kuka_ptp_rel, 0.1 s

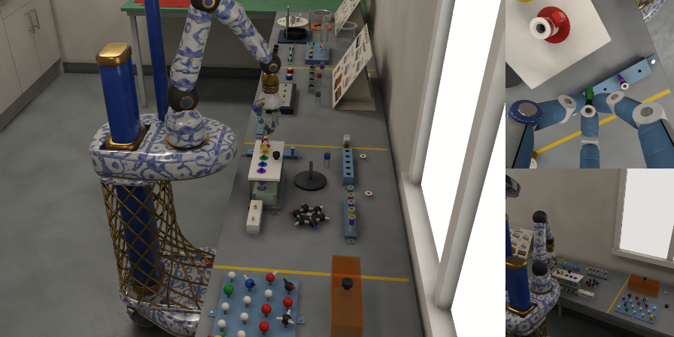R joints -28 11 -5 135 2 34 -97, 347 126 169, 0 0 -100, -48 88 0, 8, tips 0 -13 146, 9 6 146, -11 6 146. Torso joints 583. Base. Camera 520 -1664 1173, -11 83 -55, 99 12 -1

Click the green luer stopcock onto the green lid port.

PTP_REL {A1 1.67, A2 -3.63, A3 -2.33, A4 0.23, A5 -0.31, A6 3.37, A7 5.69}
GRIP(0.0)
